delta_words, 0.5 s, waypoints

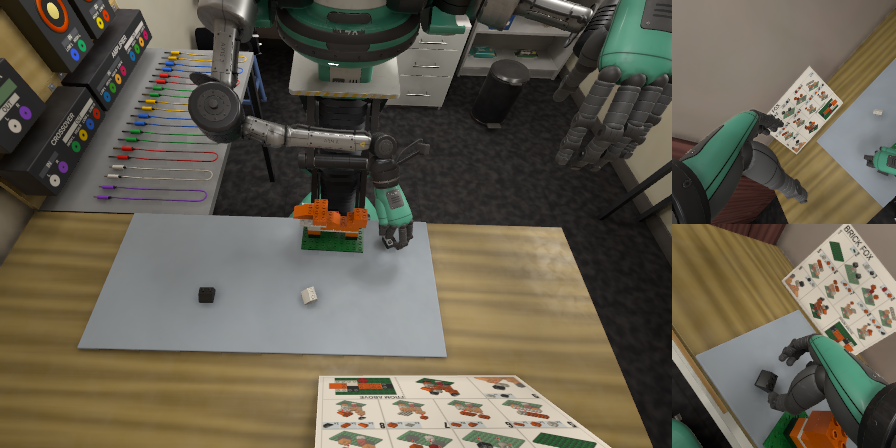R 160 670 397, -1 100 -2, 38 -1 -93, 52, tips 15 14 124, 24 80 125, 6 81 125, -10 41 66, -22 39 59. L 288 253 308, 0 100 0, 28 0 96, 96, tips 15 12 123, 21 -106 124, 4 -106 125, -13 -107 122, -28 -104 102. Base. Camera 739, 2 85 53, 100 -3 0

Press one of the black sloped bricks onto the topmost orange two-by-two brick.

R left 1 down 16 close 25t501513499i499491500m500493499r500500499l501500500 B500500500
